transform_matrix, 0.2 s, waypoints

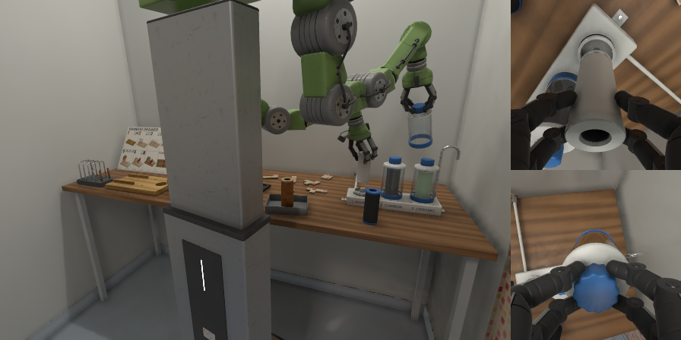R 615 -375 397, 39 -13 -91, 5 -99 16, 19, tips 18 -17 145, 18 18 145, -18 20 146, -18 -19 145. L 561 -212 198, 27 -23 -94, 64 77 0, 35, tips 19 25 145, 18 -26 146, -18 -24 145, -18 23 145. Base. Camera -565 -456 482, 78 55 -29, 57 -82 -3
right matrix: 0.920 0.049 0.388 0.615 0.107 -0.986 -0.128 -0.375 0.376 0.160 -0.913 0.397; gripper: 0.019; thumb: 0.018 -0.017 0.145; index: 0.018 0.018 0.145; middle: -0.018 0.020 0.146; ring: -0.018 -0.019 0.145
left matrix: -0.722 0.639 0.266 0.561 0.598 0.769 -0.226 -0.212 -0.349 -0.004 -0.937 0.198; gripper: 0.035; thumb: 0.019 0.025 0.145; index: 0.018 -0.026 0.146; middle: -0.018 -0.024 0.145; ring: -0.018 0.023 0.145
base: 0.000 0.000 0.000

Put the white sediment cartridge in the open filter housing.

right matrix: 0.920 0.049 0.389 0.614 0.107 -0.986 -0.129 -0.374 0.377 0.160 -0.912 0.398; gripper: 0.004; thumb: 0.016 0.006 0.134; index: 0.023 -0.018 0.124; middle: -0.013 -0.020 0.122; ring: -0.013 0.021 0.120
left matrix: -0.710 0.647 0.279 0.562 0.604 0.763 -0.231 -0.214 -0.362 0.005 -0.932 0.183; gripper: 0.020; thumb: 0.019 -0.004 0.133; index: 0.019 0.016 0.124; middle: -0.017 0.014 0.126; ring: -0.017 -0.013 0.127
